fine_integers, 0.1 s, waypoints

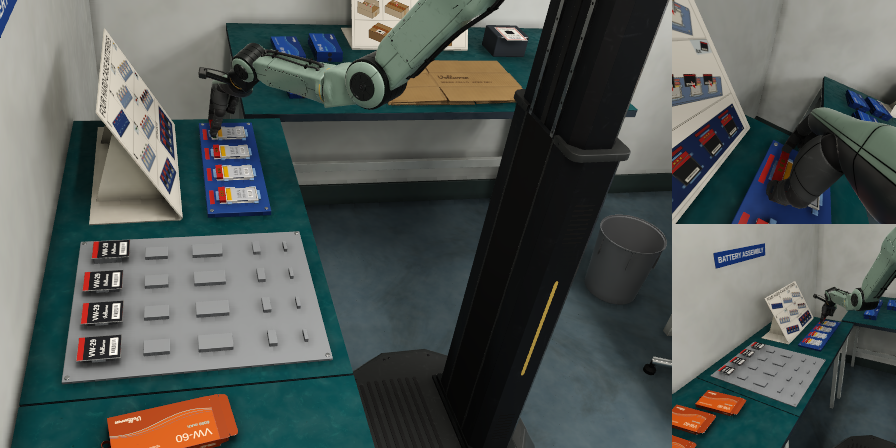R 513 -544 40, 26 0 -96, -1 -100 -1, 31, tips 20 21 149, 20 90 150, 8 53 80, -13 50 71. Base. Camera 628 1054 911, -23 -77 -59, -97 21 9
51327,-54431,4012,-31071,211,-4175,3108,1979,2120,14855,1982,9019,14993,789,5257,7976,-1324,4963,7142,0,0,0

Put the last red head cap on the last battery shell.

51334,-54472,3775,-31188,233,-4139,1702,1942,2612,14843,2037,8516,14940,786,5259,7967,-1322,4967,7134,-1,0,4
